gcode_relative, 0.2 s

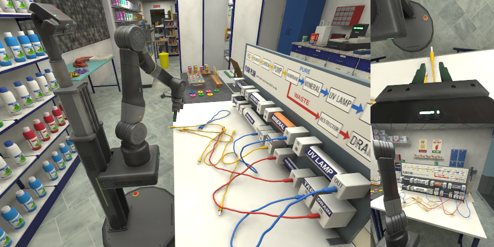R 280 241 75, -17 0 -99, 4 100 0, 34. Base. Camera 305 -789 635, 4 86 -51, 100 -7 -5

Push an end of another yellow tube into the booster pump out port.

G91 G1 X2.9 Y-0.3 Z-15.6 A0.5 B4.5 C-0.4 S28.2
